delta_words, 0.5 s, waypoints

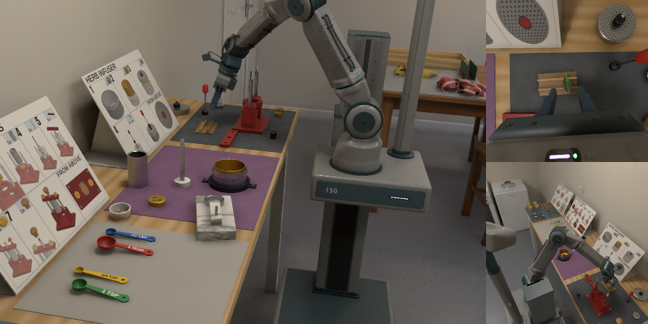R -80 564 1852, -34 94 4, 12 0 99, 41. Base. Camera 651, 2 39 92, 100 -4 0

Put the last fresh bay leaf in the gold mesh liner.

R left 19 down 61 away 2 cw 1 close 3 B500500500
